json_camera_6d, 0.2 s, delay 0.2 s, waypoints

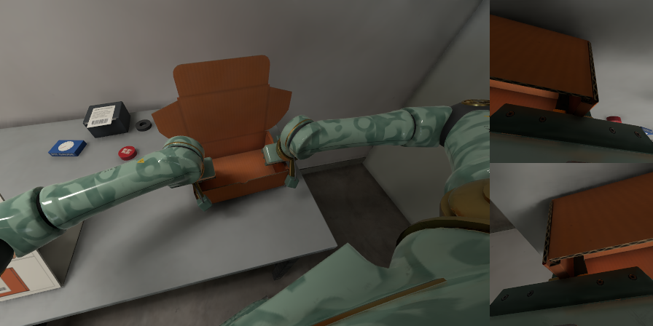R 92 -10 599, -14 21 97, -96 21 -18, 9. L -142 48 555, -12 25 96, -96 22 -18, 9. Base. Camera 501, 0 -63 -77
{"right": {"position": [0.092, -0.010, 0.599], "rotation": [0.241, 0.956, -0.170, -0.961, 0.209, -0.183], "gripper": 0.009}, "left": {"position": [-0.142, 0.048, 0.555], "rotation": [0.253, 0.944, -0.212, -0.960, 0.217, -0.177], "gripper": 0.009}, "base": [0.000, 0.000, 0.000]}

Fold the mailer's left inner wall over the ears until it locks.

{"right": {"position": [0.092, 0.011, 0.605], "rotation": [0.154, 0.967, -0.202, -0.984, 0.133, -0.115], "gripper": 0.040}, "left": {"position": [-0.151, 0.043, 0.580], "rotation": [0.161, 0.964, -0.210, -0.984, 0.141, -0.109], "gripper": 0.040}, "base": [0.000, 0.000, 0.000]}
